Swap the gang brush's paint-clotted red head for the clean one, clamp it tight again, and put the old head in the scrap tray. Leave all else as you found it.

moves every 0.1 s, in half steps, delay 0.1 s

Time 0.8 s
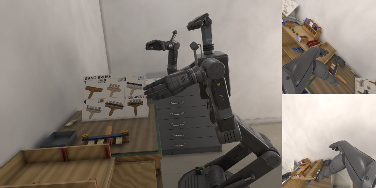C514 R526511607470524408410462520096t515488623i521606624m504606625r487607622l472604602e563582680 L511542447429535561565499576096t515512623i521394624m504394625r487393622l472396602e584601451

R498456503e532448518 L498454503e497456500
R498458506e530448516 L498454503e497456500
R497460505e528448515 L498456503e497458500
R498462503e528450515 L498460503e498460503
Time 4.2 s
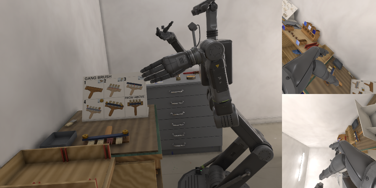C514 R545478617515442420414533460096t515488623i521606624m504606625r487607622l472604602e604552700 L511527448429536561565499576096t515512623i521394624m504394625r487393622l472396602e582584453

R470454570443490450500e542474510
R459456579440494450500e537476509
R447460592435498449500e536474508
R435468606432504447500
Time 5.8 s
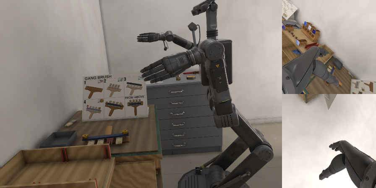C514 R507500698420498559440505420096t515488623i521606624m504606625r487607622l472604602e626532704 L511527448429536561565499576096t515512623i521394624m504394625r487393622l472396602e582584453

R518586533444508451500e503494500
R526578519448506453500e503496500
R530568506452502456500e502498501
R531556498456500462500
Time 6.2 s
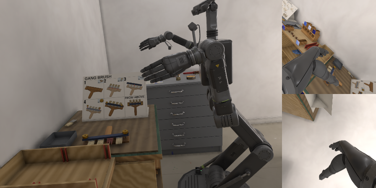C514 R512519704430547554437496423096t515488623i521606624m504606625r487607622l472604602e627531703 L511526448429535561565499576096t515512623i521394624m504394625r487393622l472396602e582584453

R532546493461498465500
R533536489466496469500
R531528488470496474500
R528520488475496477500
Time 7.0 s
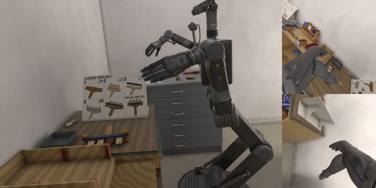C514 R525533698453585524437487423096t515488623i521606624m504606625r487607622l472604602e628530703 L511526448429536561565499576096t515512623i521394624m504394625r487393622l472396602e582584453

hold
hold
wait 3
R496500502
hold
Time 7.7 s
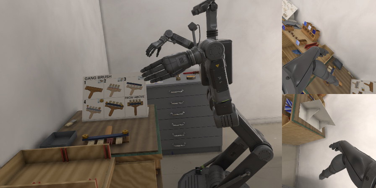C514 R526533697455587521437486423096t515488623i521606624m504606625r487607622l472604602e627531703 L511526448429536561565499576096t515512623i521394624m504394625r487393622l472396602e582584453

hold
hold
R497498500 B501501502
B502506510
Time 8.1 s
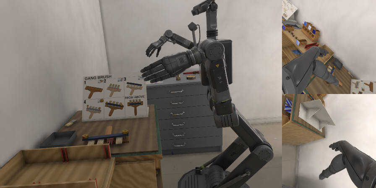C514 R526533698455587521437486423096t515488623i521606624m504606625r487607622l472604602e627531704 L511526448429536561565499576096t515512623i521394624m504394625r487393622l472396602e582584453

R496500499 B505513521
B507521532
B510528543
B512534553
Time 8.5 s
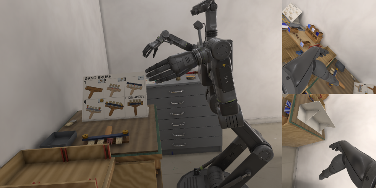C514 R516533689453587518442486420096t515488623i521606624m504606625r487607622l472604602e615532700 L515526439426536557561499580096t515512623i521394624m504394625r487393622l472396602e586584447

B513539561
B514543567
B515546573
B515548575
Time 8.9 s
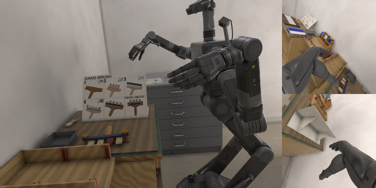C514 R486533654451587509458486410096t515488623i521606624m504606625r487607622l472604602e582532684 L531526408417536542545499589096t515512623i521394624m504394625r487393622l472396602e599584430

B515549576
B515549576
B515547573
B514545571
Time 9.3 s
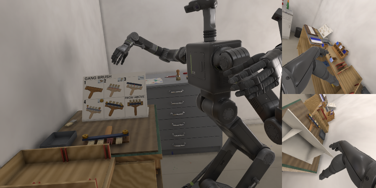C514 R458533603450587498479486403096t515488623i521606624m504606625r487607622l472604602e546532655 L559527374409536522523499597096t515512623i521394624m504394625r487393622l472396602e621584412

B513541565
B512536556
B511531548
B508524539
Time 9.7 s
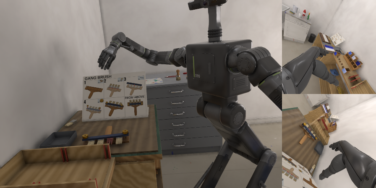C514 R445533556452587488499486401096t515488623i521606624m504606625r487607622l472604602e520532624 L590527351407536504503499600096t515512623i521394624m504394625r487393622l472396602e642584401

B506517528
B504510516
hold
hold
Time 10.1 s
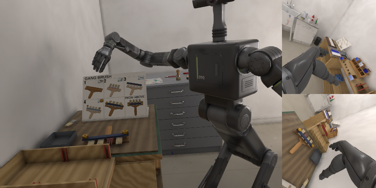C514 R442533533453587484508487401096t515488623i521606624m504606625r487607622l472604602e511531608 L605527343407535495494499600096t515512623i521394624m504394625r487393622l472396602e653584397

hold
hold
hold
hold
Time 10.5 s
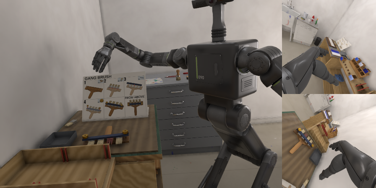C514 R442533535453587484508486401096t515488623i521606624m504606625r487607622l472604602e511531608 L605526344407536495494499600096t515512623i521394624m504394625r487393622l472396602e652584397

hold
hold
R497502498
R499502494500498497500e496498499
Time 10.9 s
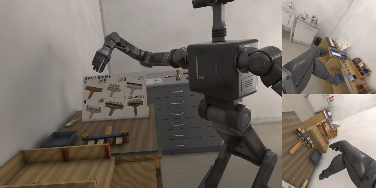C514 R442533534453587484508486401096t515488623i521606624m504606625r487607622l472604602e510531608 L605526344407536495494499600096t515512623i521394624m504394625r487393622l472396602e652584397

R499504492500496497500e495498497
R499502492500494497500e493502495
R501504488500494497500e492502494
R500506486500494497500e492496497
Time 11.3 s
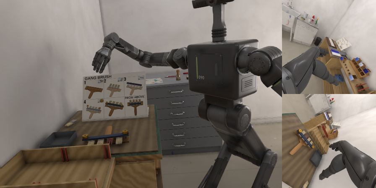C514 R443534533455587482511486402096t515488623i521606624m504606625r487607622l472604602e510532608 L605526344407535495494499600096t515512623i521394624m504394625r487393622l472396602e653584397

R500506486500492497500e492496494
R499502487501492496500e491496496
R499504484499492494500e489492495
R500502483501492496500e491492496
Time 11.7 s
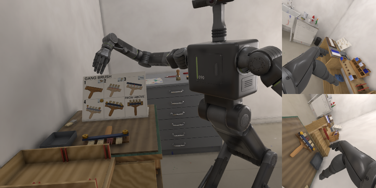C514 R443535530458588480516485402096t515488623i521606624m504606625r487607622l472604602e508531606 L605526344407536495494499600096t515512623i521394624m504394625r487393622l472396602e652584397

R502502484501492496500e489494492
R502500484501490496500e489494492
R502500484502490497500e491488491 Le500500500
R500498486501492498500e492486494
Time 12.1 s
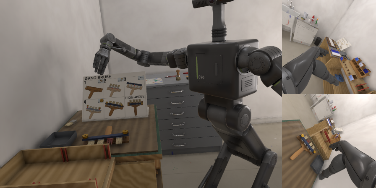C514 R444535527462590477522485404096t515488623i521606624m504606625r487607622l472604602e506529605 L605526344407535495494499600096t515512623i521394624m504394625r487393622l472396602e652584397

R501496488501492498500e495484494 Le501500498
R501496491502492497500e493484493
R500496493504494498500e495482494 Le502500501
R499496494503494500500
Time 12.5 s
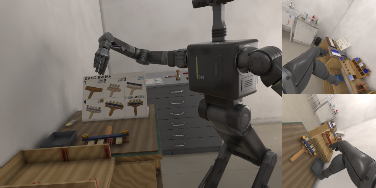C514 R445535525465591477527486405096t515488623i521606624m504606625r487607622l472604602e504526603 L605526344407535495494499600096t515512623i521394624m504394625r487393622l472396602e653584398

R498494496503494500500e498482496 Le501500498
R498494499e500482497
R500492500503496500500e502478497
R499496502e501482498
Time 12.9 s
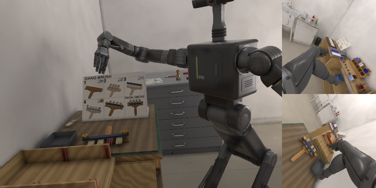C514 R445534524466591477530488405096t515488623i521606624m504606625r487607622l472604602e504523602 L605526344407536495494499600096t515512623i521394624m504394625r487393622l472396602e653584398

R498494503503498500500e501484498
R498496503
R498496503
hold
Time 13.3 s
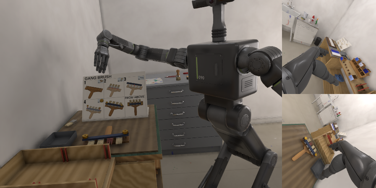C514 R445533525466592478532489406096t515488623i521606624m504606625r487607622l472604602e504520602 L605526344407536495494499600096t515512623i521394624m504394625r487393622l472396602e653584397

R497496500503500500500
hold
R498498499e502494501
Re503496502
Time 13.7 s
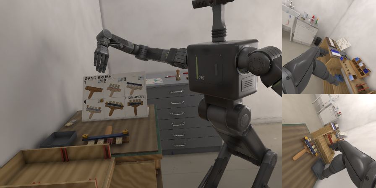C514 R445532525466592479532490406096t515488623i521606624m504606625r487607622l472604602e504519602 L605526344407536495494499600096t515512623i521394624m504394625r487393622l472396602e653584397

hold
hold
hold
hold
Li501500500r500513502l500503502
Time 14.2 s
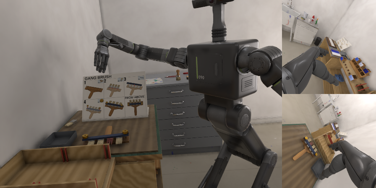C514 R445532526466592479532490406096t515488623i521606624m504606625r487607622l472604602e504519602 L605527344407536495494499600096t515512623i521394624m504394625r487393622l472396602e653584398

Li502500500m501500500r501546492l502524507
Li502500500m502500500r502561468l506556494
Lr502548450l507560465
Lr502520459l504536454
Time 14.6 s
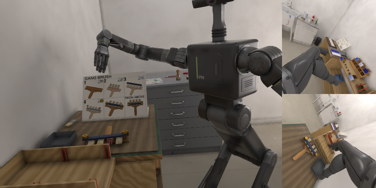C514 R445532525466592479532490406096t515488623i521606624m504606625r487607622l472604602e504519602 L605526344407536495494499600096t515512623i523395624m505394625r488441611l474426609e653584398

Ll501507468
Ll500499486
Lr500500495
Rm500497500 Lr500499495
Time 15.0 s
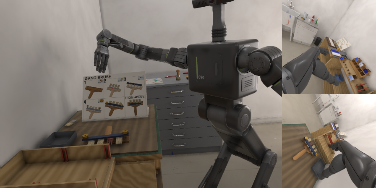C514 R445532525466592479532490406096t515488623i521606624m504606625r487607622l472604602e504519602 L605526344407536495494499600096t515512623i523394624m506394625r490461571l478461563e653584398

Ri498500500m500480498r500487501l500497502 Ll500500499
Ri496500500m500453483r500460494l502476507
Ri495500500m502445459r502440468l506444494
Rm503462455r503451451l507440465
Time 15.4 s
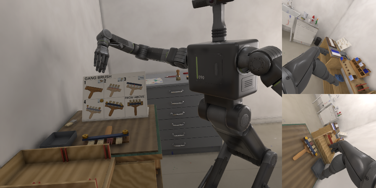C514 R445532525466592479532490406090t515488623i519606624m504581621r487588622l472596606e504519602 L605526344407536495494499600096t515512623i523394624m506394625r490460566l478461560e653584398

Ri498500500m502486469r503477455l504464454
Rl501493468
Rm500500496r500500492l500501486
Rt500501500i500499500r500501497l501501495 Lt500499500i500503501m500501500
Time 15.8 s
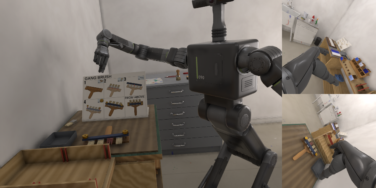C514 R445532525466592479532490406071t515488623i515605624m506544576r490540569l478538565e504519602 L605526344407536495494499600096t515512623i523394624m506394625r490460566l478461560e653584398

R499508494500496500500t500506502i500493502 L493500503498502499500t500494501i500510501m500507500
R503520490502492501500t500511501i500488501r500500499 L487500505493504495500t500488501i500514501m500512500
R506544477504486501500t500515501i500485501 L475502511488510489500t500486501i501512500m500512500
R510568465506478502500i500489500 L462504519483514486500t500488500i501511500m500512500
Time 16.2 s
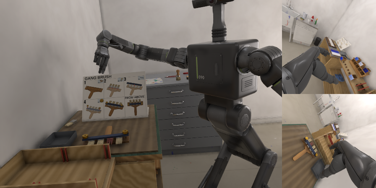C514 R445534525467592478534490406062t515494625i515598626m506544575r490540566l479539560e504519602 L604527345407537495496501600088t515506624i523405626m506401625r490460566l478461560e653584398

R513586458508472503500t500510500i500489500 L451504524480518483500t500489500i500511500m500512500
R514596453509468501500t500511500i500488500e479500478 L446504528476522483500t500487500i500511500m500512500
R514598453507464500500t500512500i500489500e474500471 L444506531474524481500t500487500i500511500m500512500
R512596455508462499500t500510500i500490500e466502461 L444506531476526483500t500490500i500505500m500510500
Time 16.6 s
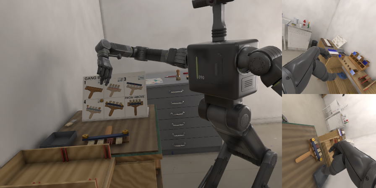C514 R448551517469593478551496414039t515509625i515581626m506544575r490540566l479539560e501520599 L595528350412547501509515598057t515490624i524419626m506417625r490460566l478461560e653584397

R512594459505462496500t500509500i500495500e464508457 L442508533477528481500t500498500i500504500m500505500
R509584463503462495500t500499500l500500499e461508451 L444508534477528484500t500498500m500503500
R506576470501464491500t500505499i500492499m500500498r500500498l500500498 L444508534477528484500i500503500
R503564475500464490500t500502500i500498500m500499500r499500500l500500499 L443508536478528487500t500501500i500501500
